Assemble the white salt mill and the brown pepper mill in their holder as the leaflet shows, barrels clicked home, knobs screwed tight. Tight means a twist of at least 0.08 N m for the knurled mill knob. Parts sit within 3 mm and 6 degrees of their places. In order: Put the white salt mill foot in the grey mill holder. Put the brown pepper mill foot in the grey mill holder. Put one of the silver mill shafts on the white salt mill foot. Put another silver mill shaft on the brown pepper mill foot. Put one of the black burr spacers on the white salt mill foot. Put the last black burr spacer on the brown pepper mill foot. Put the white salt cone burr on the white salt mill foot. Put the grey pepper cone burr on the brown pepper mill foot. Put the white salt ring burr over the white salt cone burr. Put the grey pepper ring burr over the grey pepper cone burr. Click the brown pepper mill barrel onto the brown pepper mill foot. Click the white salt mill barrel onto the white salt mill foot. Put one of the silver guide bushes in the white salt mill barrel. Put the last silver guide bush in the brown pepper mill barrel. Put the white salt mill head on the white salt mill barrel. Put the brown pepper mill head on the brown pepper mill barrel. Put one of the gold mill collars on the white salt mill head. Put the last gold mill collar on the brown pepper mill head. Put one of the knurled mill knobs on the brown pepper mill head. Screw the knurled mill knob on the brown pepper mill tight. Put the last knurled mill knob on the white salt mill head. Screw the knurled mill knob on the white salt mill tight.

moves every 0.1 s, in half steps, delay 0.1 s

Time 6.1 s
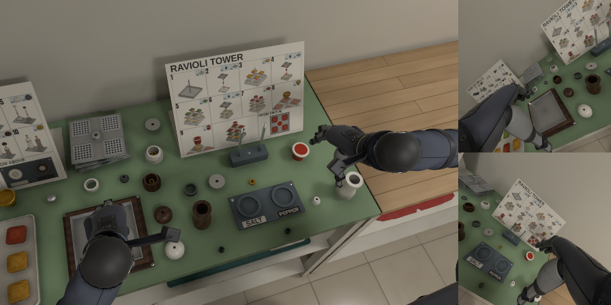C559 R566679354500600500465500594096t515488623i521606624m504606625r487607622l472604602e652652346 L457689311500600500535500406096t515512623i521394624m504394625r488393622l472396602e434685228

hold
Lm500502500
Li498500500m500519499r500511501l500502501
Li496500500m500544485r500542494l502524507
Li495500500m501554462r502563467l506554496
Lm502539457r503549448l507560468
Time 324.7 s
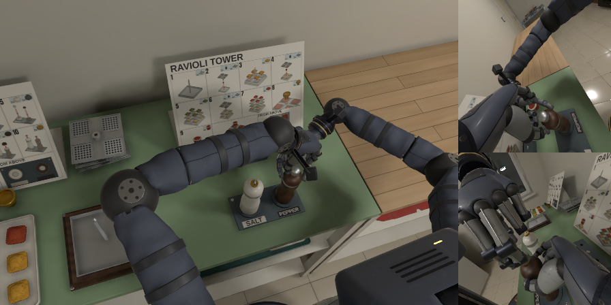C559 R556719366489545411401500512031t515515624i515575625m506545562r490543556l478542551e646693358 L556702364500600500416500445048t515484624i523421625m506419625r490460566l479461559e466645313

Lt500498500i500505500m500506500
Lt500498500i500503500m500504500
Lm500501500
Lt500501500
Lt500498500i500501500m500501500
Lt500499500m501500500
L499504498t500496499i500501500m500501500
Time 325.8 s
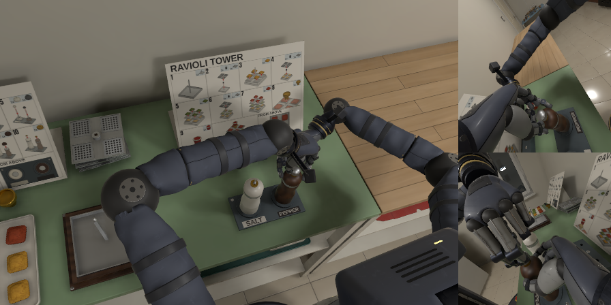C559 R556719366489545411401500512031t515515624i515575625m506545562r490543556l478542551e646693358 L556705364500600500416500445031t515476624i523430625m506429625r490460566l479461559e467646313

L500520500
L500514500
hold
L499502498
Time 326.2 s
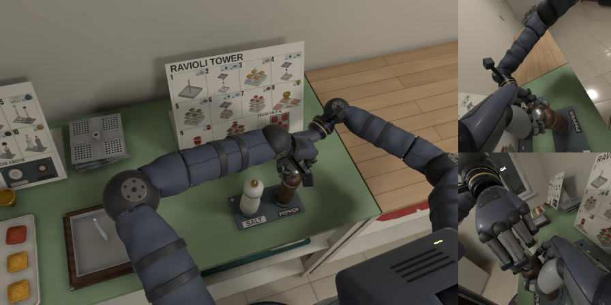C559 R556719366489545411401500512031t515515624i515575625m506545562r490543556l478542551e646693358 L556709365500600500416500445031t515476624i523430625m506430625r490460566l479461559e467648314

hold
L500500500
Lt500495500i500505500m500505500
Li500510500m500510500
Lt500495500i500505500m500504500
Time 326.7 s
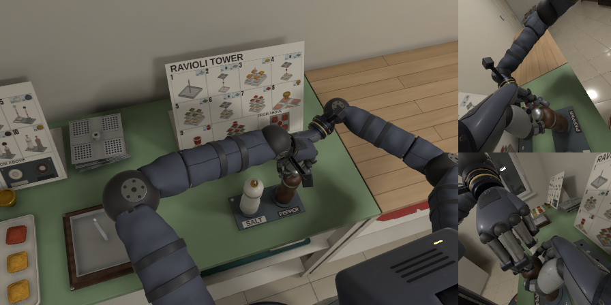C559 R556719366489545411401500512031t515515624i515575625m506545562r490543556l478542551e646693358 L556709364500600500416500445029t515475624i523431625m506431625r490460566l479461559e467648314

Lt500495500i500505500m500505500
Lt500498499i500502499m500501499
Lt501489497i499506498m500506498r500500498l500500499
Lt502480493i498510497m500509496r500500497l501500497
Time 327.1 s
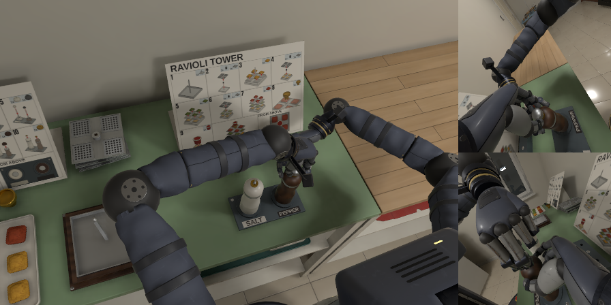C559 R556719366489545411401500512031t515515624i515575625m506545562r490543556l478542551e646693358 L556709365500600500416500445020t515472625i524437625m506437625r490460566l479461559e467648314

Lt502477491i498512496m500511495r500500497
Lt502478492r500500497l501499497
Lt502478492i498513496m499512495r500500497
Lr500500497l500500498
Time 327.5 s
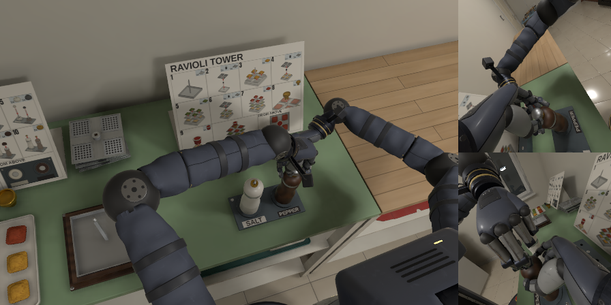C559 R556719366489545411401500512031t515515624i515575625m506545562r490543556l478542551e646693358 L556709365500600500416500445017t515470624i524438625m507438625r490460562l479460556e467648314

Li498512496r500500497l500500498
L500498500500504500500
L500498500500518500500m500511496r500499497l500499498
L500500500500532500500
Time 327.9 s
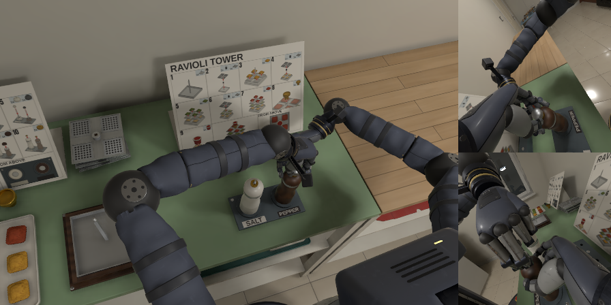C559 R556719366489545411401500512031t515515624i515575625m506545562r490543556l478542551e646693358 L556709364500600500415500448017t515470624i523438625m506438625r490460559l479460553e467648314

L499500498500538500500
L499500498500538500500t500477492r500499499l500499499
L502500499500538500500
L502500499500538500500e516524513
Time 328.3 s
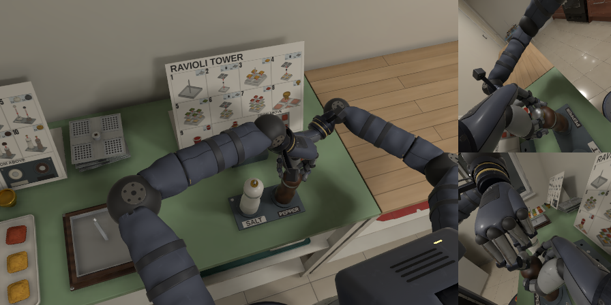C559 R556719366489545411401500512031t515515624i515575625m506545562r490543556l478542551e647693358 L556709365500600500404500472017t518470624i523437625m506439625r490459557l478459552e467656316

L502500499500536500500t497477492m500509496r499499499
L499500498500536500500
L499500498500534500500
L500500500500526500500
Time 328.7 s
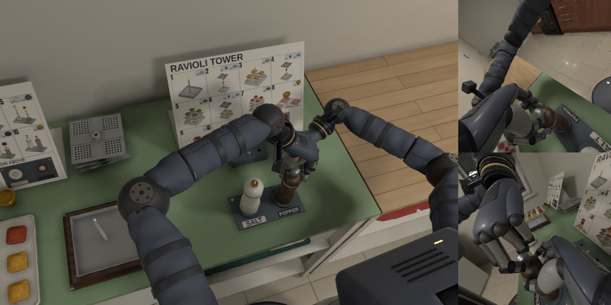C559 R556719366489545411401500512031t516515624i515575625m506545562r490543556l478542551e647693357 L556709365501600500400501499016t519470624i523437625m506439625r490458556l478458551e470661318

L500500500500514500500t495478492r500499499l500500499
hold
hold
Lt495485496i499509498m500506498
Lt499496499i500502499m500501499
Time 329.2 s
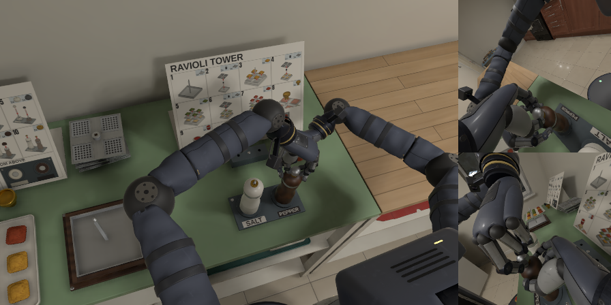C559 R556719366489545412401500512031t516514624i515575625m506545562r490543556l478542551e647693357 L556709365501600500400501508016t519470624i523437625m506439625r490457555l478458551e472664319

Lt500501500i500499500m500499500
Lt500502500i500498500m500497500
Lt500503500i500497500m500497500
Lt500504500i500496500m500496500
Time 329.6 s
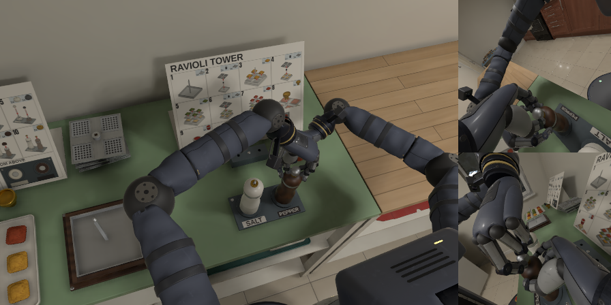C559 R556719366489545411401500512031t515515624i515575625m506545562r490543556l478542551e647693357 L556709365501600500400501508020t520472624i523435626m506437625r490457555l478458551e472664319

Lt500503500
Lt499501500m500497500r500501502l500500501
Lt497500500m500497500r500504503l500501503
Lr500501505l501503504
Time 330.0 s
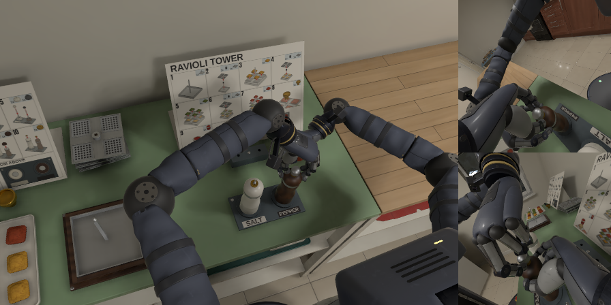C559 R556719366489545411401500512031t515515624i515575625m506545562r490543556l478542551e646693358 L556709365501600500400501508027t519475624i523431626m506433625r490457556l478458551e472664319

Lt497500500r500501504l501501504
Lr500500506
Ll501500502
Lt499500500r500500504l500500502
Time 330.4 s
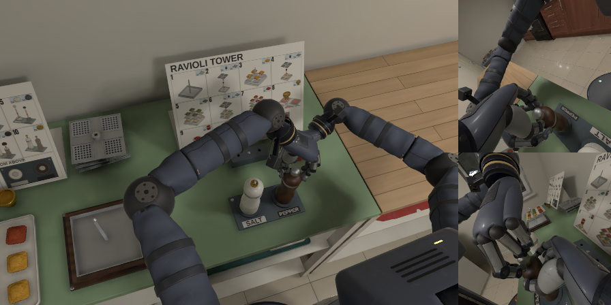C559 R556719366489545411401500512031t515515624i515575625m506545562r490543556l478542551e646693358 L556709365501600500400501508029t516475624i523431626m506431625r490460562l478460555e472664319

hold
Rt500512499i501488498 Lt500504500i500496500m500496500l500500502
Rt500503500i500497500
Rt500499500i500501500 Lt500503500
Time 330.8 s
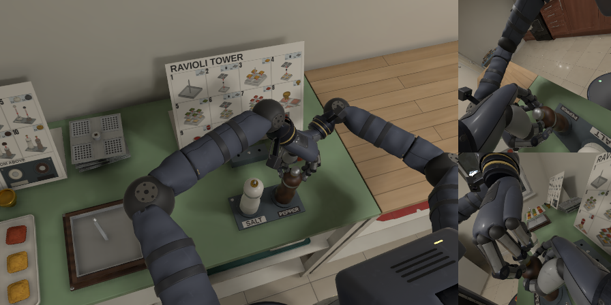C559 R556719366489545411401500512031t515514624i515575625m506545562r490543556l478542551e646693358 L556709365501600500400501508033t515477624i523429626m506429625r490460566l478460558e472664319

Rt500498500i500502500 Ll501500501
Rt500497500i500503500
Rt500495500i500506500m500500501r500499501l500500501
Rt500493500i500510500m500499505r500498504l500498504
Rt500495500m500498507r500499503l500499503
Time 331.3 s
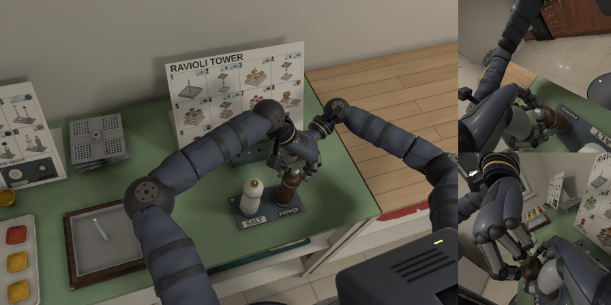C559 R556719366489545411401500512039t515509625i515581626m506545563r490542557l478542551e646693358 L556709365501600500400501508036t515479624i524427626m506427625r490460566l479460559e472664319

Rt500498500m500498508r500499506l501498505
Rm500500506l500500503
Rm500500504l500500503
Rr500500502l500500502
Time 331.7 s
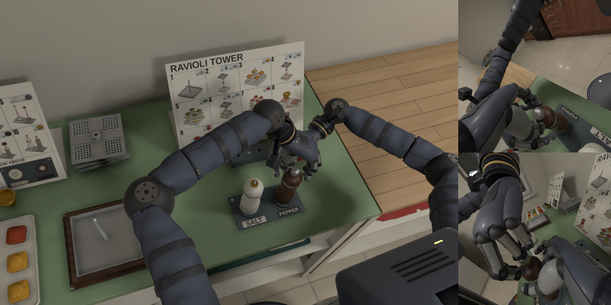C559 R556719366489545411401500512045t515506625i515588626m506543572r490541563l478540557e646693358 L556709365501600500400501508036t515479624i524427626m506427625r490460566l479460559e472664319

R501500504m500500501r500500502 L500496500
R503498523m500500501r500500502 L501486504
R506492545l501500501 L500474510
R506478565r500499501 L501462514
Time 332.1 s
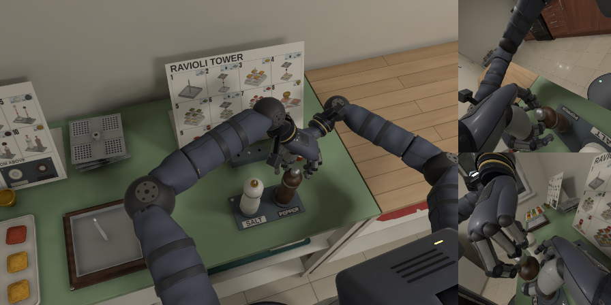C559 R557719369489545411401500512045t515506625i515588626m506543574r490541565l478540558e645693358 L556707365501600500400501508036t515479624i524427626m506427625r490460566l479460559e472663319

R510464569502500499500 L502452519e519470508
R520456562509504498500l500499501 L502444522e521464506
R531454547516510494500 L502444522
R539458532524514491500 L503452516
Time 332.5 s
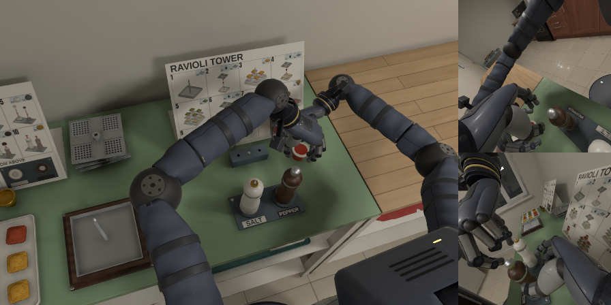C559 R560712383488549414401500514045t515506625i515588626m506543574r490540566l479539560e639689362 L556696370501600500400501508036t515479624i524427626m506427625r490460566l479460559e475657321

R545462523528518490500e563458485 L502466512
R548464520531520490500e567456481 L501482507
R548464520531518490500
R546462522531518490500
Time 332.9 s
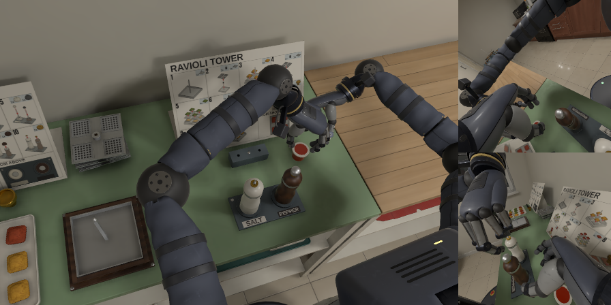C559 R570704389482567428404503528045t515506625i515588626m506543574r490540566l479539560e651680359 L557690372501600500400501508036t515479624i524427626m506427625r490460566l479460559e479654321

R546462522531520490500
R548464520529520491500
R546466519529518491500
R540468517526516491500
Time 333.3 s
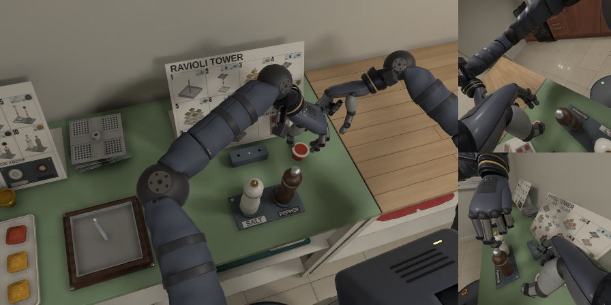C559 R580697395478582448409502542045t515506625i515588626m506543574r490540566l479539560e662673353 L557690372501600500400501508036t515479624i524427626m506427625r490460566l479460559e479654322

R531476513521514493500
R516488507510506497500
R504496502
hold
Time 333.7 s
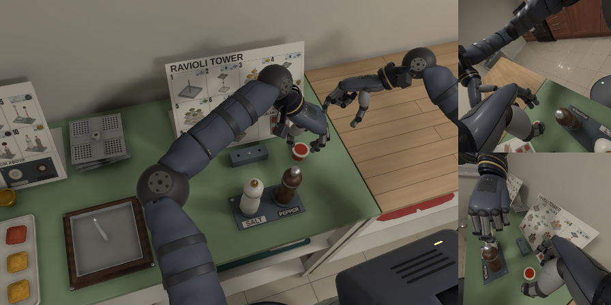C559 R585693397478589460413500549045t515506625i515588626m506543574r490540566l479539560e668670349 L557690372501600500400501508036t515479624i524427626m506427625r490460566l479460559e479654322

hold
hold
B500500504
B500500510
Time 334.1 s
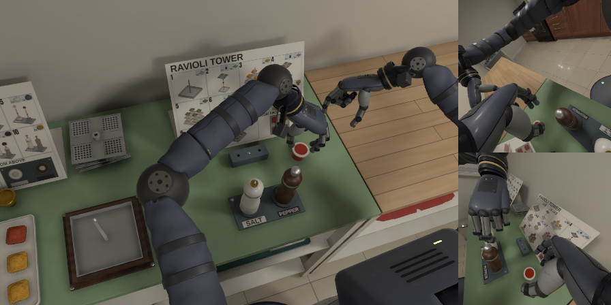C559 R585693397478589460413500549045t515506625i515588626m506543574r490540566l479539560e668670349 L557690372501600500400501508036t515479624i524427626m506427625r490460566l479460559e479654321

B500500517
B500500523
R496500501 B500500529
R497500500 B500500535
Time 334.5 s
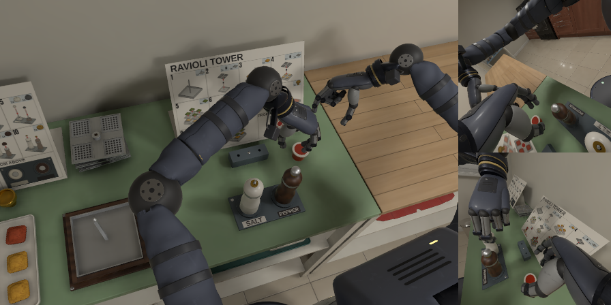C559 R577693398480589459410500544045t515506625i515588626m506543574r490540566l479539560e664670353 L550690371501600500400501502036t515479624i524427626m506427625r490460566l479460559e476654317

R499500498502500499500 L499500498 B500500541
B500500546
R497498500 L496500498 B500500551
B500500556
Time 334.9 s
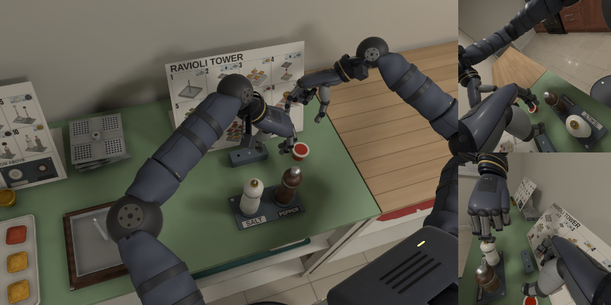C559 R558693398486589457405500532045t515506625i515588626m506543574r490540566l479539560e650670364 L535690368501600500401501490036t515479624i524427626m506427625r490460566l479460559e468654306

B500500561
R499500498 B500500565
B500500569
B500500572
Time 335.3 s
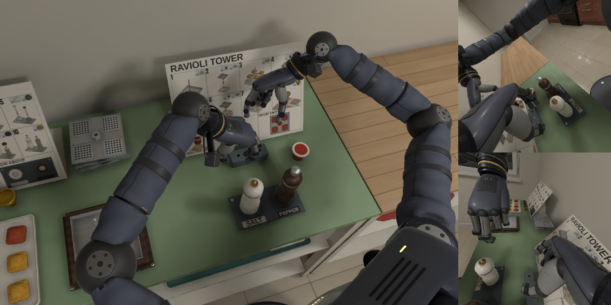C559 R530693394494589455401500513045t515506625i515588626m506543574r490540566l479539560e628670377 L513690359501600500404501471036t515479624i524427626m506427625r490460566l479460559e459654287

B500500575
B500500578
L499500498498500501500 B500500581
B500500583
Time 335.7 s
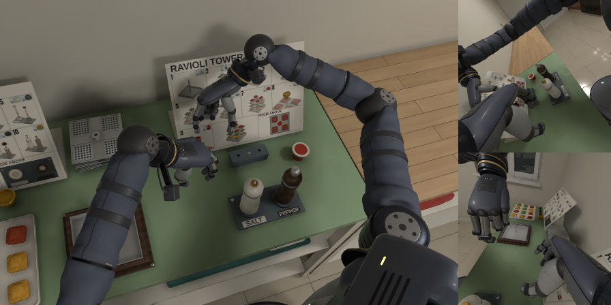C559 R498693381504589455400500490045t515506625i515588626m506543574r490540566l479539560e598670387 L489690344501600500413501450036t515479624i524427626m506427625r490460566l479460559e454654261

R499498498 B500500584
B500500585
R500500497 B500500586
L502498499 B500500586
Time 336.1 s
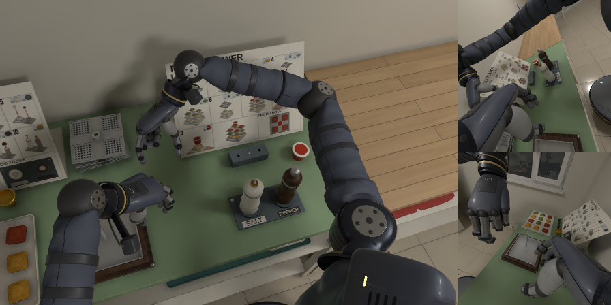C559 R467693359516589457406500466045t515506625i515588626m506543574r490540566l479539560e562670390 L468690320500600500429500430036t515479624i524427626m506427625r490460566l479460559e455654232

B500500586
B500500585
B500500583
B500500581
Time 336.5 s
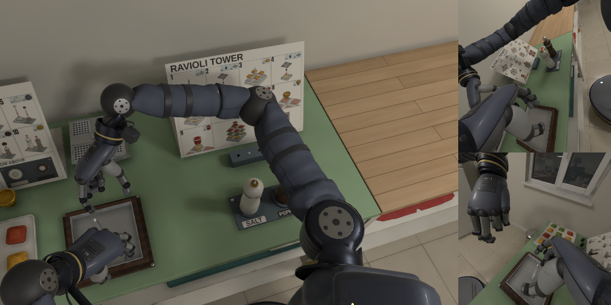C559 R442693329526589463418500443045t515506625i515588626m506543574r490540566l479539560e526670384 L453690292500600500449500414036t515479624i524427626m506427625r490460566l479460559e463654204

B500500579
B500500576
B500500573
R501498502 B500500569
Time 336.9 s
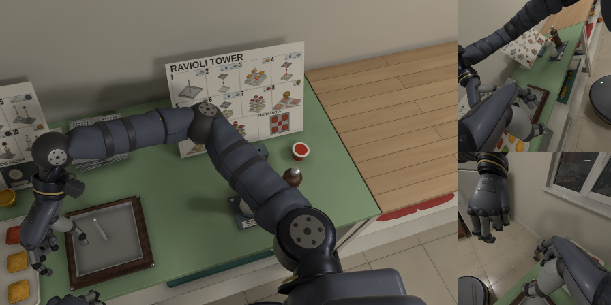C559 R427693297534589470434500425045t515506625i515588626m506543574r490540566l479539560e496670370 L446690264500600500471500404036t515479624i524427626m506427625r490460566l479460559e477654180

B500500565
B500500561
B500500557
L501500502 B500500552
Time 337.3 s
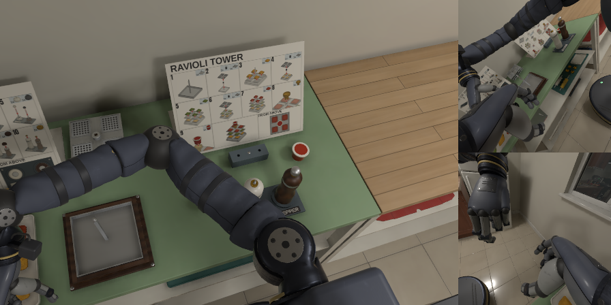C559 R421693269539589477449500414045t515506625i515588626m506543574r490540566l479539560e473670353 L446690240500600500490500401036t515479624i524427626m506427625r490460566l479460559e492654163

B500500546
R501500502 B500500540
B500500535
B500500529
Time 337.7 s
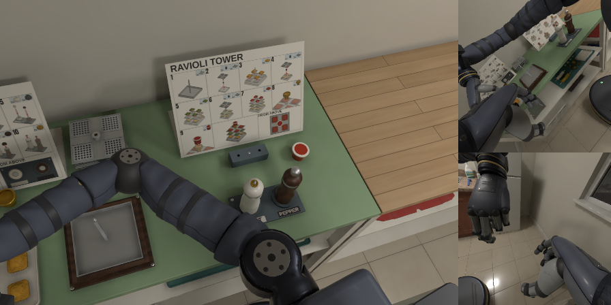C559 R419693249542589483462500408045t515506625i515588626m506543574r490540566l479539560e459670339 L448690224500600500503500400036t515479624i524427626m506427625r490460566l479460559e506654153

B500500523
R500500503 B500500517
L500500503 B500500511
hold
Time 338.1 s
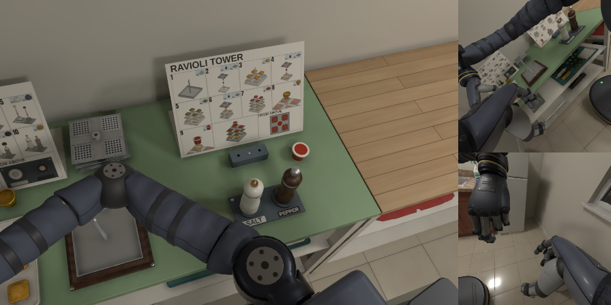C559 R420693239543589485468500405045t515506625i515588626m506543574r490540566l479539560e453670330 L450690216500600500510500400036t515479624i524427626m506427625r490460566l479460559e513654149

B497500496
B492500486
R503498503 B485500474
R505496506 L505496506 B478500463
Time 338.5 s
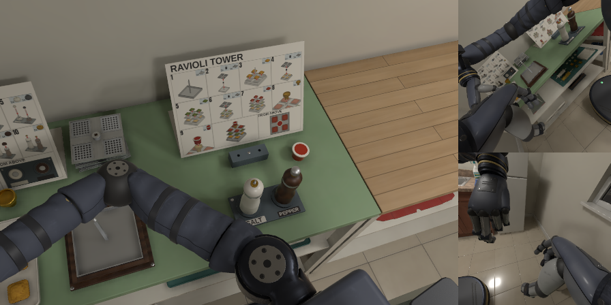C559 R421693243543589485466500406045t515506625i515588626m506543574r490540566l479539560e455670332 L451691220500600500508500400036t515479624i524427626m506427625r490460566l479460559e513654150

R505496509 B473501453
L504496507 B468501444
R503498503500502500500 B463502438
R503500500 B459502432
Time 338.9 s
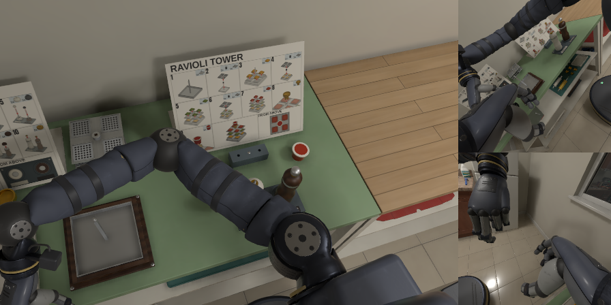C559 R433693272540589478452500412045t515506625i515588626m506543574r490540566l479539560e477670352 L459690244500600500493500400036t515479624i524427626m506427625r490460566l479460559e510654164

L504498499501502502500 B456503426
B454503423
B453503421
R502498499 B452504421
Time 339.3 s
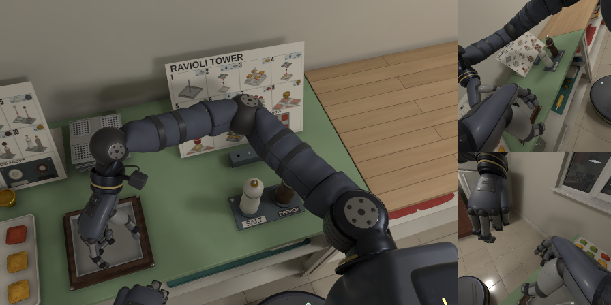C559 R459693309534589470433500425045t515506625i515588626m506543574r490540566l479539560e519670377 L478690276500600501470500405036t515479624i524427626m506427625r490460566l479460559e510654186

L502500499 B453504420
B454503425
B457503430
R499500496500500500500 B460503434
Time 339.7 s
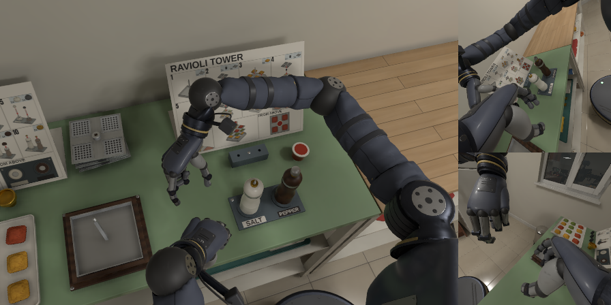C559 R495693342526589463418500443045t515506625i515588626m506543574r490540566l479539560e569670394 L506690305500600500449500414036t515479624i524427626m506427625r490460566l479460559e516654210

R499500496 L496500495 B464502440
R497500497 B469502450
B475502458
B481501468
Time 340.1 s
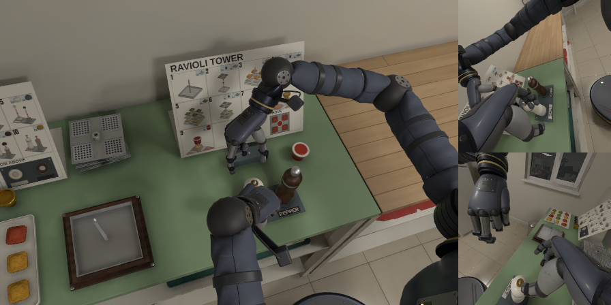C559 R526693360519589459409500458045t515506625i515588626m506543574r490540566l479539560e610670398 L530690322500600500434500424036t515479624i524427626m506427625r490460566l479460559e524654228

R495502497 L495502497 B487501480
L495502497500498500500 B493501490
R495502497 L495500497
hold
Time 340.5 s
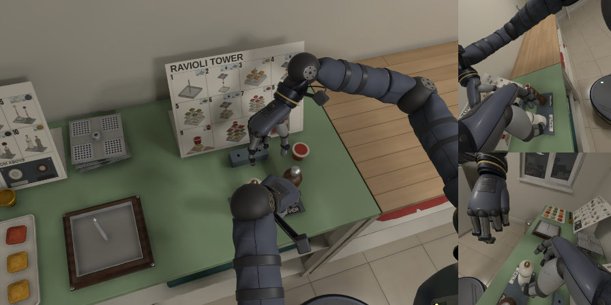C559 R535693364516589458407500463045t515506625i515588626m506543574r490540566l479539560e625670398 L538690326500600500431500428036t515479624i524427626m506427625r490460566l479460559e527654233

R497500500
L500500500
hold
hold
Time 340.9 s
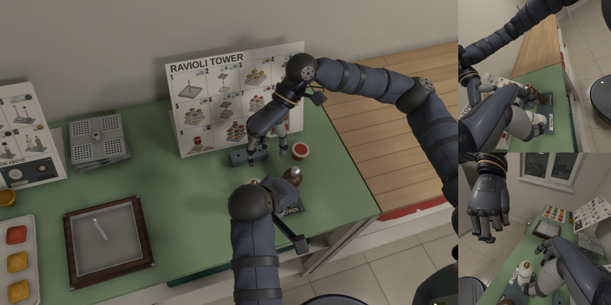C559 R535693363517589458407500463045t515506625i515588626m506543574r490540566l479539560e625670398 L537690326500600500431500427036t515479624i524427626m506427625r490460566l479460559e527654233

hold
hold
Lt500501500i500498500m500501500
Lt500509502i499489502m499511494
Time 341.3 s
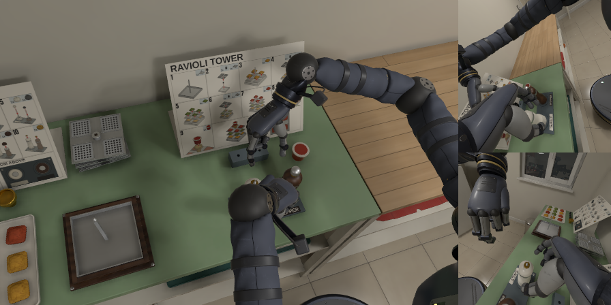C559 R535693364517589458407500463045t515506625i515588626m506543574r490540566l479539560e625670398 L537690326500600500431500427036t515479624i524427626m506427625r490460566l479460559e527654233

Lt500521501i496478501m499524477
Lt500528499i495473498m500527459
Lt500524497i494479496m501516462
Li495489497
